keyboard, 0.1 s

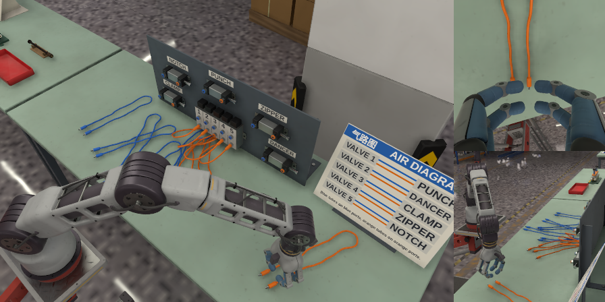R 136 1004 424, -8 100 -3, 45 1 -89, 15, tips 19 -16 130, 18 15 131, -18 15 131, -18 -15 130. Base. Camera 1089, -2 74 67, 100 2 0

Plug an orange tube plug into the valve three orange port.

> f21 w1 x1
